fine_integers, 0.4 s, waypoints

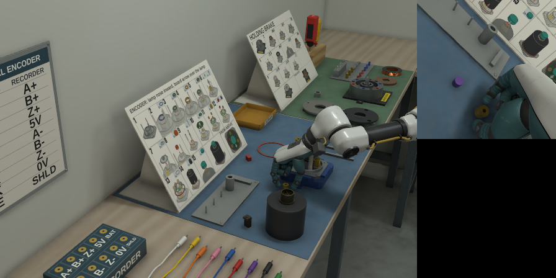R 605 -306 19, 0 0 -100, 77 -64 0, 15, tips 15 26 124, 15 67 125, 6 44 74, -10 41 66, -21 39 60. Base. Camera 1256 756 797, -33 -82 -46, -93 37 0
60463,-30564,1925,-28445,-13289,-57,1457,1497,2601,12418,1531,6727,12523,612,4390,7432,-984,4057,6616,-2144,3908,5956,0,0,0

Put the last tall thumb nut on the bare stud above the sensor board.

60433,-30542,1972,-28555,-13178,47,0,1584,4277,12093,1686,5175,12205,613,4390,7132,-984,4057,6316,-2094,3908,5706,62,-31,-1
